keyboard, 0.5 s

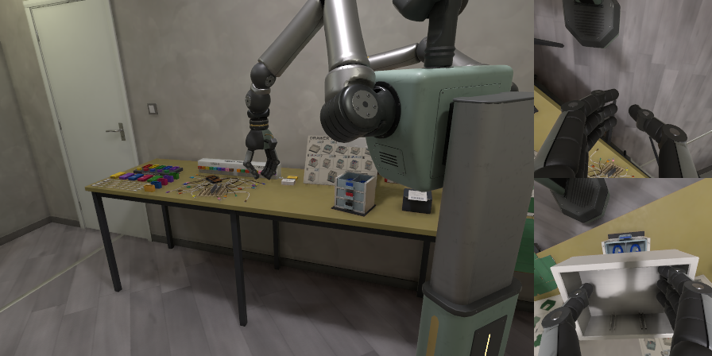R 393 323 1436, 5 100 -2, -79 5 62, 94, tips 0 -54 148, 23 58 148, 0 58 148, -23 58 148. L -33 325 999, -1 100 0, -91 0 -41, 15, tips 0 17 144, 23 -15 146, 0 -16 146, -23 -15 146. Base. Camera 659, -1 32 95, 100 4 0

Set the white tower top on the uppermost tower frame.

R> d2 w1 z18 L> d2 r1 w1 B 0 -1 0.0
